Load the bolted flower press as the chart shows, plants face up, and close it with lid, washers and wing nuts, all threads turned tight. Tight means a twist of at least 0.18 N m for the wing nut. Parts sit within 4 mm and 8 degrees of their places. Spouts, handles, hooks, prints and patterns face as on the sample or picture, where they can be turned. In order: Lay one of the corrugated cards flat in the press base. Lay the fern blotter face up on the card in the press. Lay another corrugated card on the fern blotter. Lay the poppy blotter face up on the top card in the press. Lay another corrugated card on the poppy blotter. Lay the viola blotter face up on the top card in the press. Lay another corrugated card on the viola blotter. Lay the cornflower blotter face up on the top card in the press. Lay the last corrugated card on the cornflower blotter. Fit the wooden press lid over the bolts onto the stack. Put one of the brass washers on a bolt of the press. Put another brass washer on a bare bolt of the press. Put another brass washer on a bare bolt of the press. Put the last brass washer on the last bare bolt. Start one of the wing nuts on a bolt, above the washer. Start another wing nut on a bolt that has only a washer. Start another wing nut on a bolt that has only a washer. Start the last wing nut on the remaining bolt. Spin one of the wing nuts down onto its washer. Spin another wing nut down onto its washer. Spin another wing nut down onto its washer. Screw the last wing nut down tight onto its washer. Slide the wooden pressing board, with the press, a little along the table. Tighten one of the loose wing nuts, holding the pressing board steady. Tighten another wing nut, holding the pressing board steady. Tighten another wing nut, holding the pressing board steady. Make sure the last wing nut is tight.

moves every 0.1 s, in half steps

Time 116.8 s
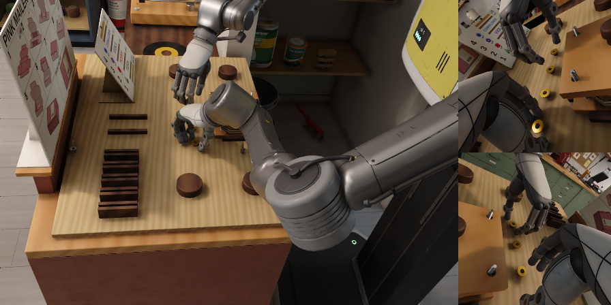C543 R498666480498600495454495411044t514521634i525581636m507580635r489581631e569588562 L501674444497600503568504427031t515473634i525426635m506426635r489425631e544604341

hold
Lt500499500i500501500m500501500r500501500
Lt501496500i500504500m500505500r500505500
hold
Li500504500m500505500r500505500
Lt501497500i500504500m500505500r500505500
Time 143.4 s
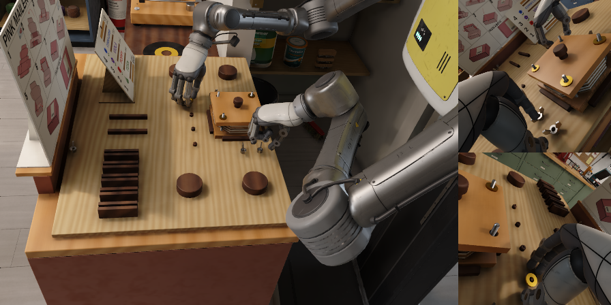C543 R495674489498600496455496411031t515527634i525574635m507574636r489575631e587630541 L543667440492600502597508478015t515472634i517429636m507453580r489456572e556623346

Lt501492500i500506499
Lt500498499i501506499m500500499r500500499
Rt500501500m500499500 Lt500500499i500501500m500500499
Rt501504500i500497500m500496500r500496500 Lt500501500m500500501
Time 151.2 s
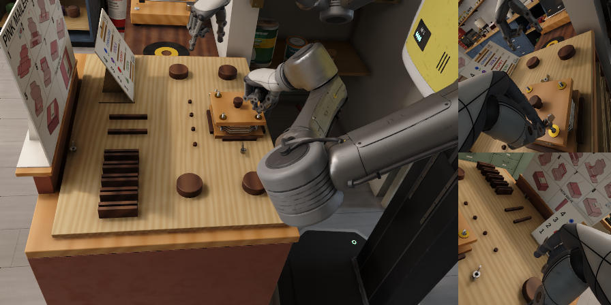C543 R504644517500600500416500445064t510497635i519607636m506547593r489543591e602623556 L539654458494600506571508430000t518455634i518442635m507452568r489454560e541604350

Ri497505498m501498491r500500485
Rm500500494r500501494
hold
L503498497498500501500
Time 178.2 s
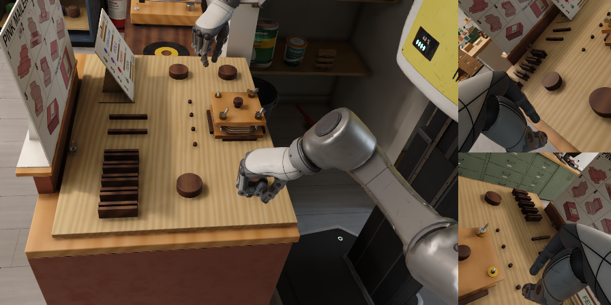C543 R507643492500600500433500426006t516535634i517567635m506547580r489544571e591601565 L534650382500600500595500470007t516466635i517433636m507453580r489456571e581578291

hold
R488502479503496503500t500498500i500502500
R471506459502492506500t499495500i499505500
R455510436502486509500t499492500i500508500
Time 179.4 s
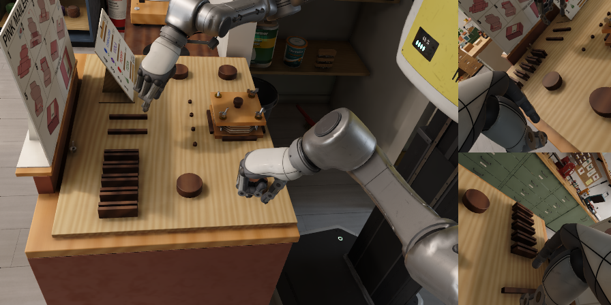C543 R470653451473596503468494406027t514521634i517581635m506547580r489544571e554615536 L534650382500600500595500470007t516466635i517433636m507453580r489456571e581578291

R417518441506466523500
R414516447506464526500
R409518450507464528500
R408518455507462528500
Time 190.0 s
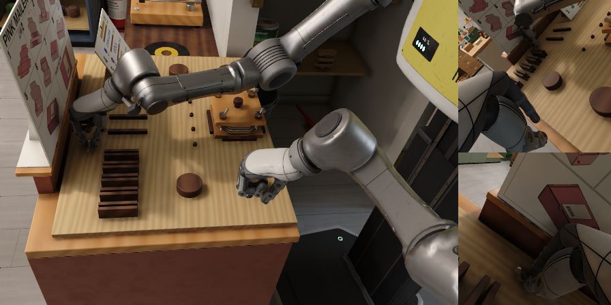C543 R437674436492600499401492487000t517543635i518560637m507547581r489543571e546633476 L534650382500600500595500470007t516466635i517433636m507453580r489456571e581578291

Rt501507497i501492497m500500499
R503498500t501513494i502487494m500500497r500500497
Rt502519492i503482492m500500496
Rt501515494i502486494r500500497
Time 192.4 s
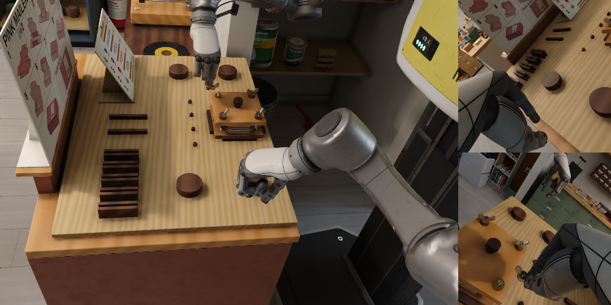C543 R508652478500600493518493402000t518545634i518558636m507548567r489547561e574619547 L534650382500600500595500470007t516466635i517433636m507453580r489456571e581578291

R530518514499480496500t501519492
R512514505t501516494i503483493
Rt500510497i502489496r500500499
R502500499t500508498i502491497
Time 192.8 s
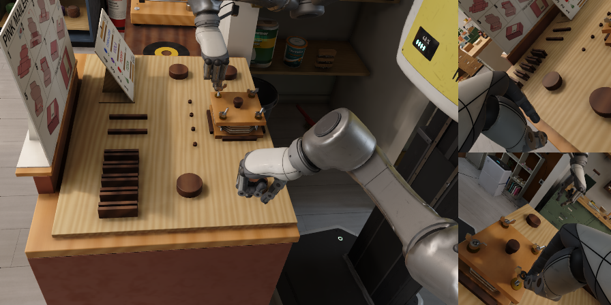C543 R512654480502600492527492404000t518544634i518558636m507548567r489547560e576619548 L534650382500600500595500470007t516466635i517433636m507453580r489456571e581578291

Rt500509497
Rt500509497i501491497
R500498500499500506500t500509497
R500498500498500510500t500509497
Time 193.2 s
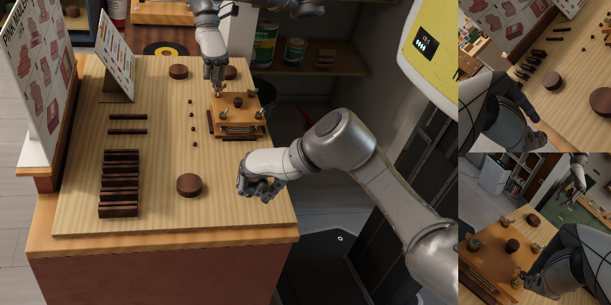C543 R511655480502600492527492404000t517544634i518559636m507548567r489547560e576619548 L534650382500600500595500470007t516466635i517433636m507453580r489456571e581578291

R503502500496500508500t500509497
R503506500t500509497
R502508499498502501500t500509497
R502510499t500509497
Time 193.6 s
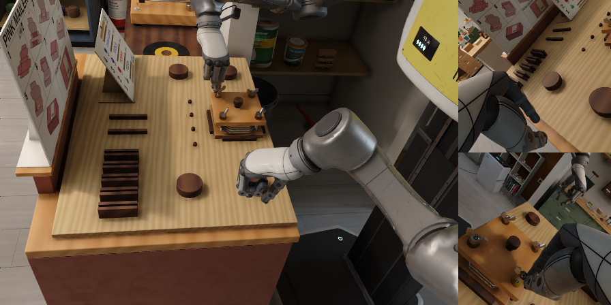C543 R511656480497599490526491404000t517544634i518559636m507548567r489547560e578620548 L534650382500600500595500470007t516466635i517433636m507453580r489456571e581578291

R502510499t500509497
R502508499t500509497
Rt500509497
Rt500509497
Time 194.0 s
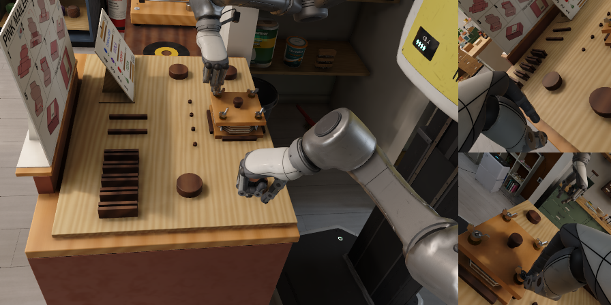C543 R511658480497599490526491404000t517544634i518559636m507548567r489547560e579620548 L534650382500600500595500470007t516466635i517433636m507453580r489456571e581578291

R502500499t500509497
Rt500509497
Rt500508497i501492497
Rt500503499i501496499
Rt500499500i500501500
hold
Rt500499500i500501500
Rt500499500i500501500
Rt500498500i500502500
Rt499495500i499505500m500500502r500499502
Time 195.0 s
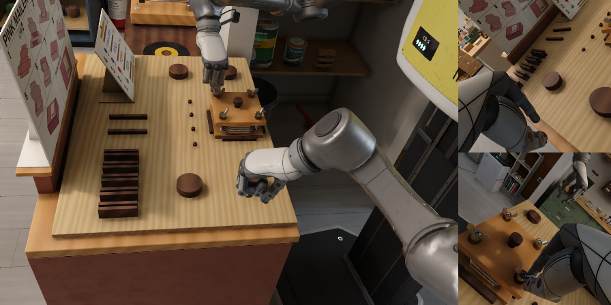C543 R511658480497599490526491404000t517542635i518561636m507548567r489547560e578621548 L534650382500600500595500470007t516466635i517433636m507453580r489456571e581578291

Rt499493500i499506500r500499505
Rm500500506r500499506
Rm500499509r500499506
Rr500499505
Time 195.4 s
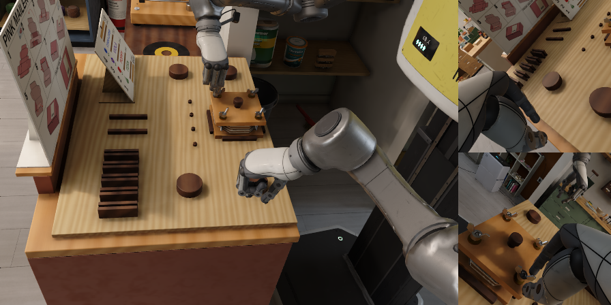C543 R511658480497599490526491404006t516535635i517567636m507548572r489545565e579621548 L534650382500600500595500470007t516466635i517433636m507453580r489456571e581578291

Rm500501504r500499505
Rm500500502r500499503
Rm500500502r500499502
R504480499
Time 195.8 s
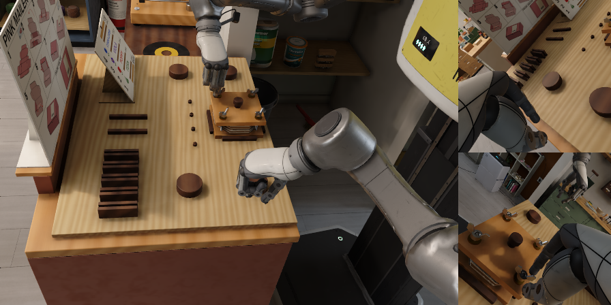C543 R511658480497599490526491404006t516535634i517567636m507547579r489544571e579621548 L534650382500600500595500470007t516466635i517433636m507453580r489456571e581578291

R503458500m500500502
R494442499503518497500e489490506
R485438497509542495500e494492505
R481446495511552494500e495494504
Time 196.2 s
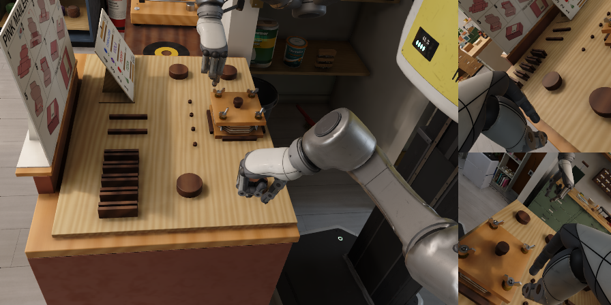C543 R509648480498600494511494401006t516535634i517567636m507547581r489543571e577618550 L534650382500600500595500470007t516466635i517433636m507453580r489456571e581578291

R478458495509552495500
R483470496507544496500
R490480498506530498500
R496488498502516499500
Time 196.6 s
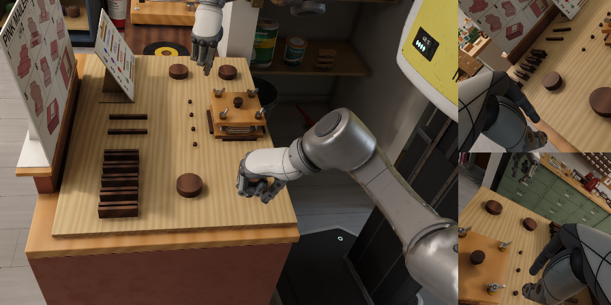C543 R505641480500600500479500402006t516535634i517567636m507547581r489543571e577617550 L534650382500600500595500470007t516466635i517433636m507453580r489456571e581578291

hold
hold
hold
B500500494
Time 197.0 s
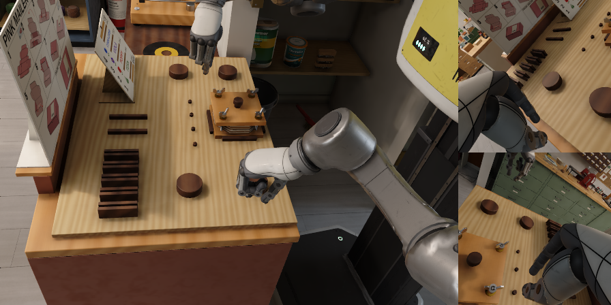C543 R505640480500600500477500403006t516535634i517567636m507547581r489543571e577617550 L534650382500600500595500470007t516466635i517433636m507453580r489456571e581578291

B500501478
B501502460
B501503447
B501504441
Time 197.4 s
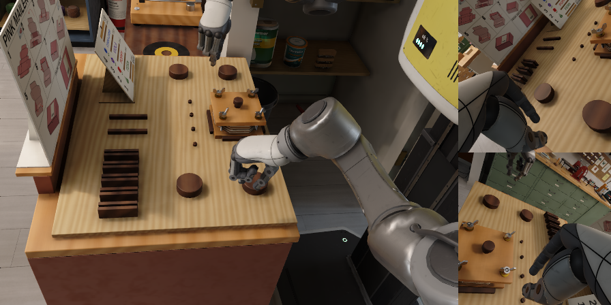C543 R511640493500600500467500406006t516535634i517567636m507547581r489543571e590617556 L529650393500600500592500460007t516466635i517433636m507453580r489456571e567578298

B501503442
B501502450
B500502465
B500501484
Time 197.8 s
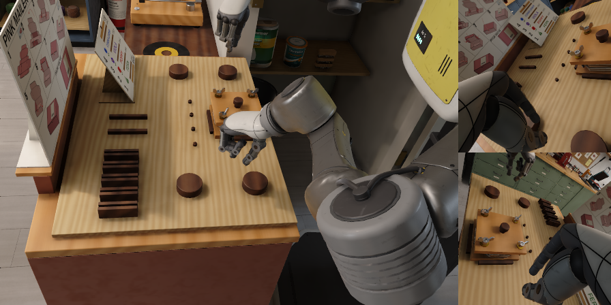C543 R521641510500600500454500411006t516535634i517567636m507547581r489543571e609617561 L526650409500600500585500448007t516466635i517433636m507453580r489456571e549578309

hold
hold
hold
hold
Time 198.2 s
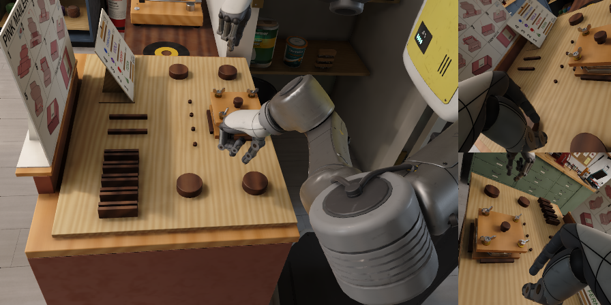C543 R523640511500600500453500412006t516535634i517567636m507547581r489543571e610617561 L525650410500600500584500446007t516466635i517433636m507453580r489456571e548578310

hold
R505504478496490501500t500498500i500501500 L511498517503506503500t500502500i500497500
R507512452494478502500t499494500i499505500 L519500536507512505500t499506500i500494500
R510520427490466503500t498491500i499508500 L527502558510520509500t499509500i500491500
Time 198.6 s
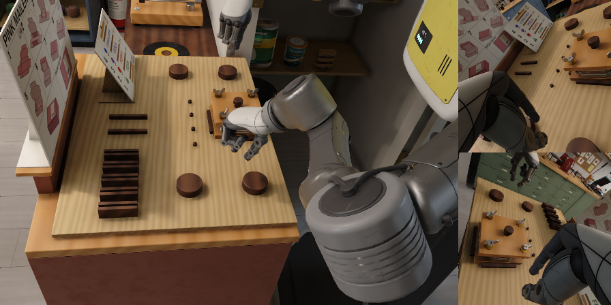C543 R523642507500600497460497409009t516533634i517568636m507548581r489543571e609619560 L527650414498600502582503443010t515468635i517431635m507453580r489456571e547581312

R512526412485456504500t498490500i499510500 L534502576513526513500t498510500i499489500e489542537
R513528403484452506500t498490499i500511499 L540502586516528513500t498511500i499489500e487544547
R515530405485454504500t498491499i500510499 L540502586516530513500t499509500i500491500
R511534426488466502500 L539504585516530513500i500495500
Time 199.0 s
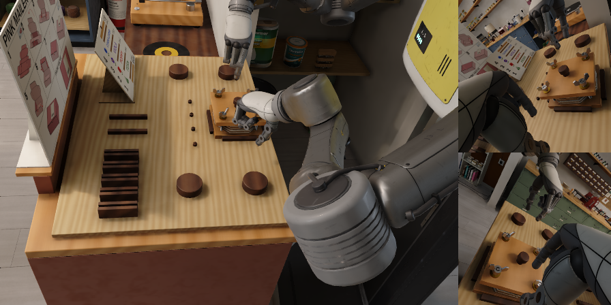C543 R526648489499599488489488401026t514522634i516580635m507548581r489543571e601624553 L533651430491599512570515430027t514479635i516419636m507453580r489456571e545590321

R507536452491478502500i500503500 L540504586517530512500e497548547
R505532475 L540504586517528512500e497544549
R504524492498496501500 L538506580516526513500e501542548
R503516500 L529522557510520509500
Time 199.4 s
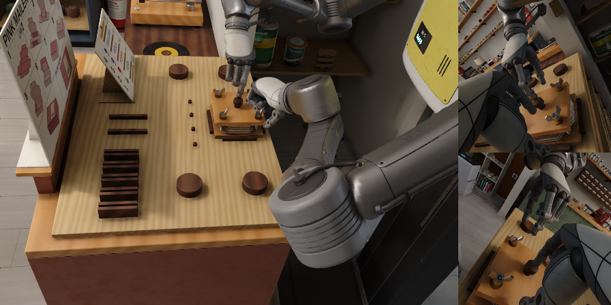C543 R527656480500599483503483402033t513517634i516584635m507548581r489543571e600628549 L541652452485595526549531418033t513483635i516416636m507453580r489456571e543600332

R502510499 L516538528507512505500
L505538509
L501530502
R502508499 L506516501
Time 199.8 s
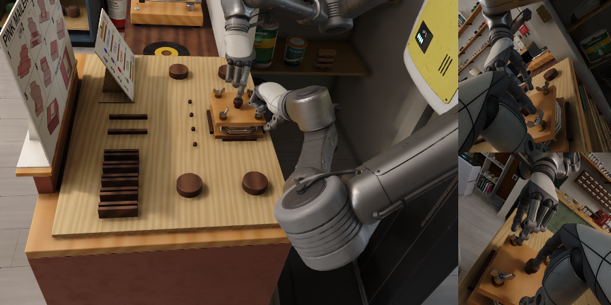C543 R527656480500598482504482402033t513517634i516585635m507548581r489543571e600628549 L543660457484594530544534417033t513483635i516416636m507453580r489456571e547607335

L514504501
Ri500499501 L522500498
L525500490
L524500482e507504486
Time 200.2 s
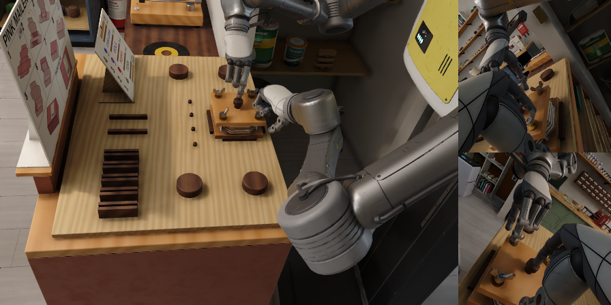C543 R527656480500598481504481402034t513517634i516586635m507548581r489543571e600628549 L547661456484594530544534417034t513483635i516414636m507453580r489456571e549610335

L521500478e506500482
Ri500498500 L512498477i501503500e506498479
L503498479i501504500e505494478
R502506499504502499500 L493496480i500505499e502488480
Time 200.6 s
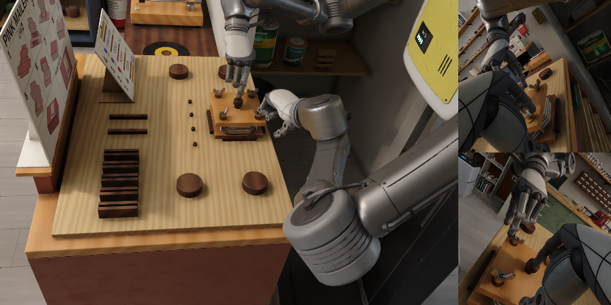C543 R527656480500598481504481402034t513517634i516585636m507548581r489543571e600628549 L549661453484594530544534417035t513483635i516412636m507453580r489456571e550610331

Ri500497500 L485496482e499486480
L479496487i500505499e496486485
L475496492e494484492
L472498500e493488498
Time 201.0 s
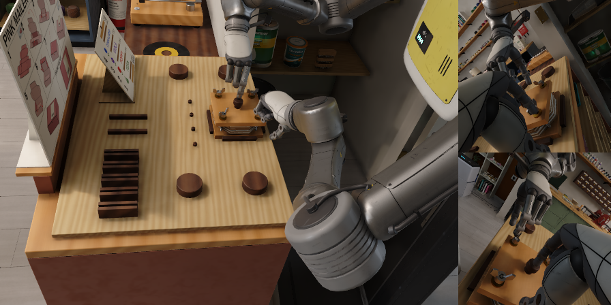C543 R527656480500598481503481402033t513517634i516585635m507548581r489543571e600628549 L546660450484594530544534417032t513483635i518417635m507453580r489456571e550607328

L471500506i498501500e491490505
L476500509i497498501e491494510
Ri501497500 L484500516i497495501e492500515
L494500521i498494501e493504519
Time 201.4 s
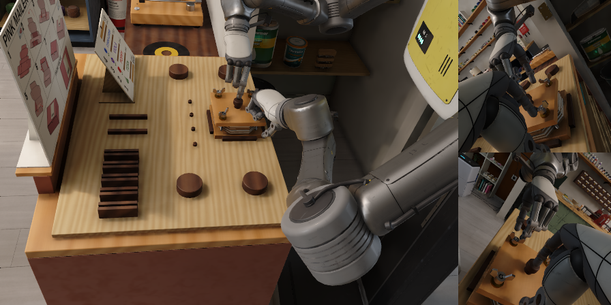C543 R527656480500598481503481402033t513517634i516585635m507548581r489543571e600628549 L541660451484594530544534417030t513483635i516422635m507453580r489456571e548606330

L502500522i499492501e495506522
L514500520i500493500e498510520
L520502515i500494500e500512516
Ri500497501 L515500508i501495500e500506510
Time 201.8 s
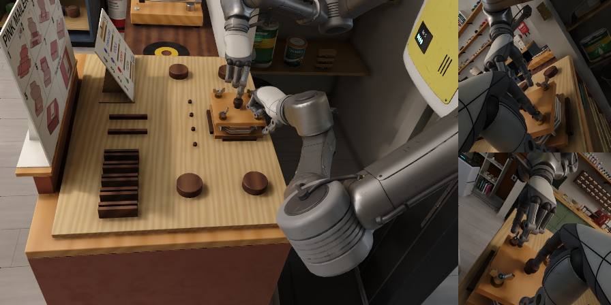C543 R527656480500598481503481402033t513517634i517585635m507548581r489543571e600628549 L542661455484594530544534417033t513483635i515416635m507453580r489456571e548608334

Re499506493 L508498504e500502503
Le498500501
Li502501500
Ri500496500
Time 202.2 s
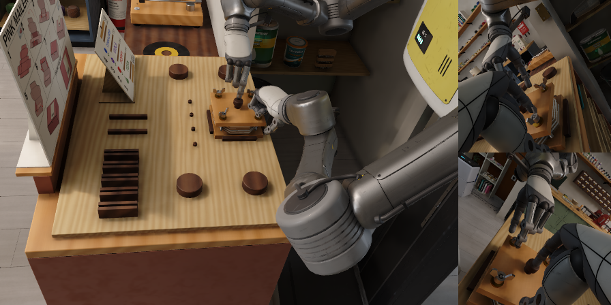C543 R527656480500598481503481402033t513517634i516585636m507548581r489543571e600629548 L543661456484594530544534417035t513483635i515412635m507453580r489456571e548608334

L504498499i502502500
Ri500496499 L513500500i501502500
L523500499i501503500
L527500495
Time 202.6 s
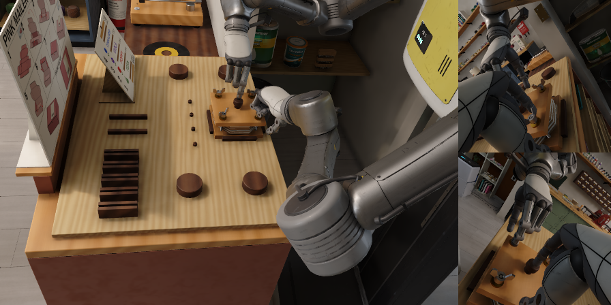C543 R527656480500598481503481402033t513517634i516585636m507548581r489543571e600629548 L545661456484594530544534417035t513483635i516412635m507453580r489456571e548609334

L527498488i501504500
L519498482i500505500
L512498480e505494481
L501498479i500505500e502490480
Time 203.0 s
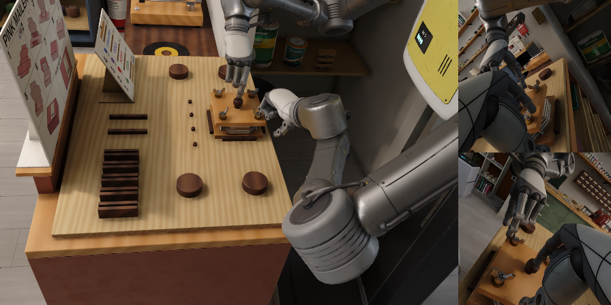C543 R527656480500598481503481402033t513517634i516585635m507548581r489543571e600629548 L549661453484594530544534417034t513483635i517414636m507453580r489456571e550610332

L491498479i500505500e501488479
L483496483e497486481
Ri501495500 L480496488e497486487
L476498494e495486491
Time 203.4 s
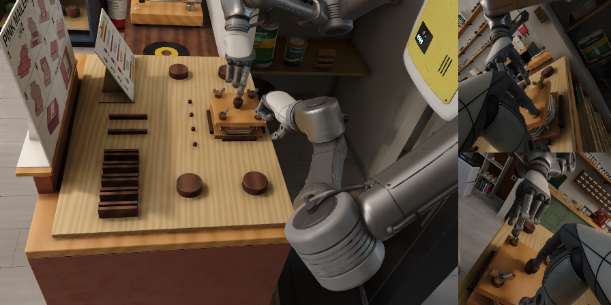C543 R527656480500598481503481402033t513517634i516585635m507548581r489543571e600629548 L547660450484594530544534417032t513483635i517417636m507453580r489456571e550608328

L473498499i499501499e493488498
L473500505i498500499e491490505
L478500511i498497500e491494510
L486500517i498494500e493500516
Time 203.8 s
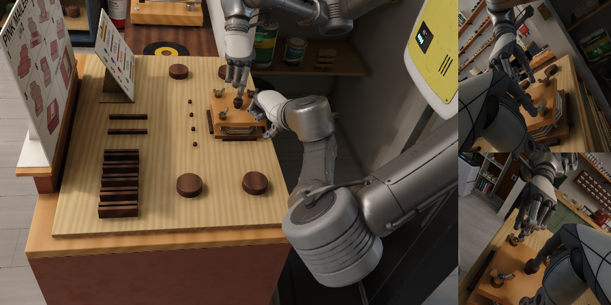C543 R527656480500598481503481402033t513517634i516584635m507548581r489543571e600629548 L542660451484594530544534417030t513483635i517422635m507453580r489456571e548606329

L494502521i498493501e493504519
L507502520i498492501e495508519
Ri500497501 L515502518i499492501e500512518
L521502513e502512514
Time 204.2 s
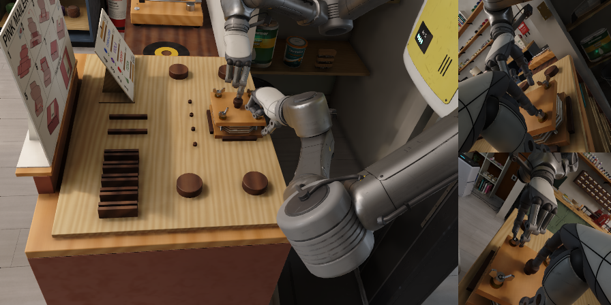C543 R527656480500598481503481402033t513517634i516584635m507548581r489543571e600629548 L542661455484594530544534417033t513483635i514416636m507453580r489456571e548607333

L526500510i501495500e503512510
L531500503e505512503
L530500496i502500500e506510498
Ri500497500 L525498490i502503500e508506491
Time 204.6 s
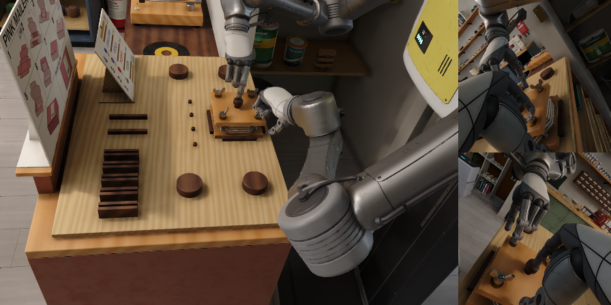C543 R527656480500598481503481402033t513517634i516584636m507548581r489543571e600629548 L547661456484594530544534417036t513483635i515409635m507453580r489456571e549610334

L520498483i502505500e508502485
Ri500497499 L512498480i502506500e506496482
L502498477i501507500e503494479
L491496479i501507499e501490479
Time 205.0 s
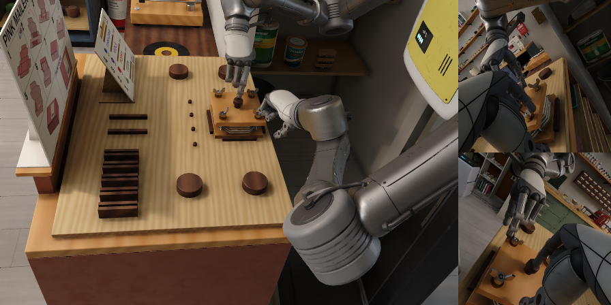C543 R527656480500598481503481402033t513517634i516585635m507548581r489543571e600629548 L549661452484594530544534417035t513483635i517412636m507453580r489456571e550610331

L483496483i500507499e500488482
L478496489e497484487
L475498492i499504500e494484492
L473500499e493490498
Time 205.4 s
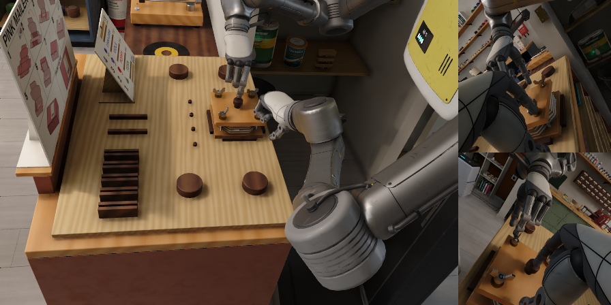C543 R527656480500598481503481402033t513517634i516585635m507548581r489543571e600629548 L546661450484594530544534417032t513483635i518418635m507453580r489456571e550607328

L473500505i498500500e491492505
L479500512i498497500e492496512
Ri501497501 L487500516i498495501e493500516
Ri501498501 L495500512i498493501e495500512
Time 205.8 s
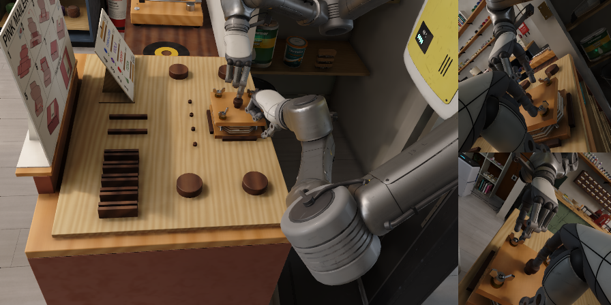C543 R527656480500598481503481402033t513517634i516584635m507548581r489543571e600629548 L541661452484594530544534417030t513483635i516422635m507453580r489456571e548606330

Li498492501e497500505
Li499493500
Li500494500
Li500495500
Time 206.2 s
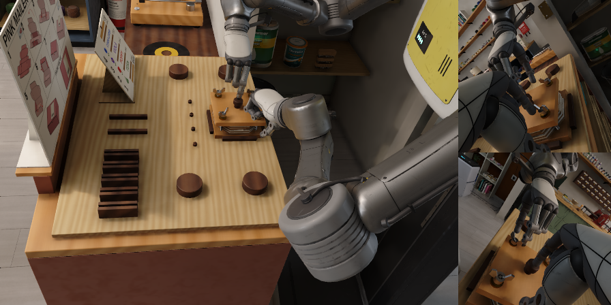C543 R527656480500598481503481402033t513517634i517585636m507548581r489543571e600629548 L541661452484594530544534417032t513483635i515416635m507453580r489456571e548606331

hold
L502500506i501496500
L505500512
Ri500498500 L510502515
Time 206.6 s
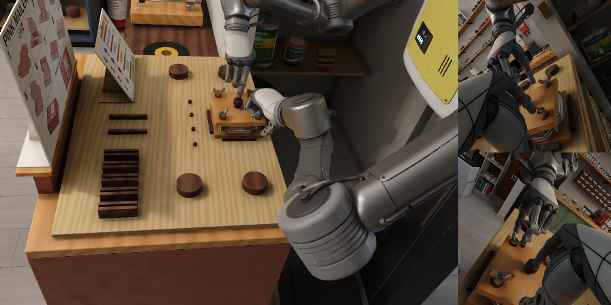C543 R527656480500598481503481402033t513517634i517584636m507548581r489543571e600629548 L541661453484594530544534417034t513483635i515414635m507453580r489456571e548606332

L517502514i501498500
L523502509
R503508500 L529500504i501500500
L530500499
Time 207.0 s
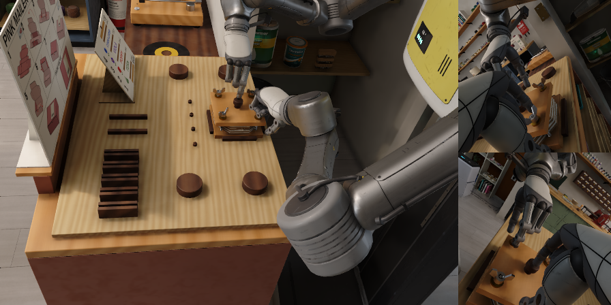C543 R527656480500598481503481402033t513517634i516585636m507548581r489543571e600629548 L545662456484594530545534417035t513483635i516411635m507453580r489456571e548609334

Ri500497500 L526500491i501503500e506504495
L521498485i501504500e505500488
L515498480i501505500e506498482
L505498478i501506500e503494479
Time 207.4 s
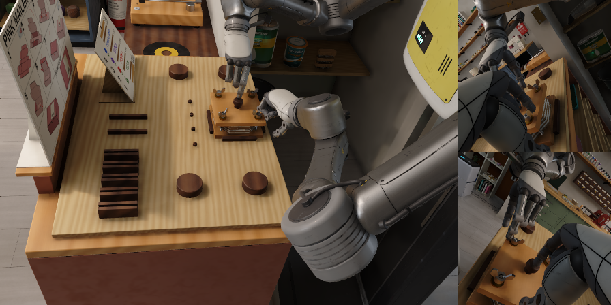C543 R527656480500598481503481402033t513517634i516585635m507548581r489543571e600629548 L549661454484594530544534417035t513483635i516411635m507453580r489456571e550610332

L495498478i500506500e502490477
L487498482i500506500e500488482
L480496485i500506500e497486484
Ri500496500 L477496491e495486488
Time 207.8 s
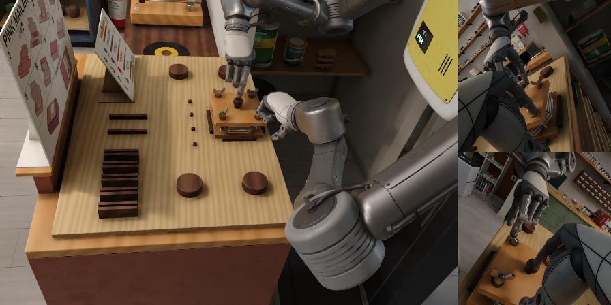C543 R527656480500598481503481402033t513517634i516585635m507548581r489543571e600629548 L547661450484594530544534417033t513483635i517416636m507453580r489456571e550608329

L473498496i499503500e493486495
Ri501496500 L473500502e491490502
L475500508i497499500e491494508
L483500514i498496500e492498515
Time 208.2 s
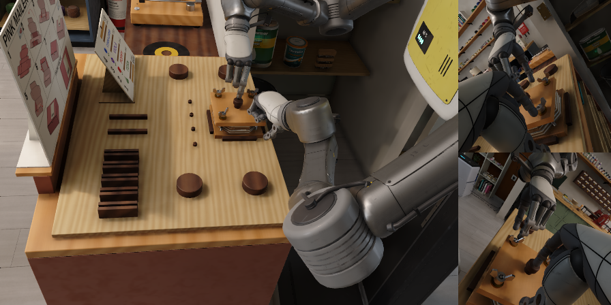C543 R527656480500598481503481402033t513517634i516585635m507548581r489543571e600629548 L543661450484594530544534417030t513483635i517422635m507453580r489456571e549606329

L491500520i498494500e493502519
L502502522501500502500i499493500e495506519
L511502519i499492500e497508521
L518502516i500493500e500512516
